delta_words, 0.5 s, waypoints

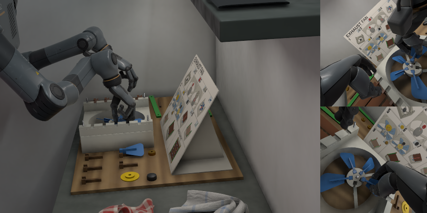R -185 645 1565, -36 93 -10, 93 37 7, 4, tips 16 42 122, 25 61 124, 6 63 123, -13 42 57. L -177 581 1739, 1 100 0, -98 1 20, 43, tips 17 -17 124, 26 -77 125, 6 -77 124, -13 -40 67. Base. Camera 741, -2 36 93, 100 5 0

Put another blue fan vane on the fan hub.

R left 4 down 10 tipaway 2 cw 1 close 4t501506498i499496499m500498499r500499501 L right 0 tipaway 0 open 1t499500500i500500500m500500500r500500500 B500500500
